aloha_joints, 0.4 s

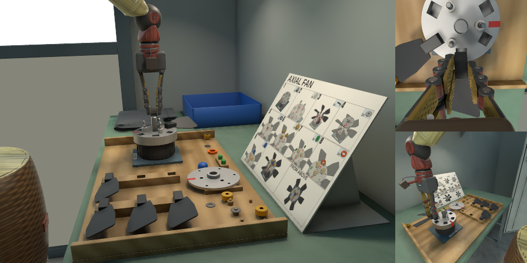R joints -20 6 28 94 -1 52 114, 535 181 158, -1 -2 -100, -100 6 1, 19. Torso joints 146. Base. Camera 416 -909 387, 23 93 -28, 97 -24 -3
[-0.348, 0.110, 0.482, 1.647, -0.014, 0.912, 1.986, 0.14, 0.146, 0.000, 0.000, 0.000]

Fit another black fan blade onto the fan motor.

[-0.346, 0.111, 0.487, 1.651, -0.011, 0.901, 1.998, 0.09, 0.146, 0.000, 0.000, 0.000]
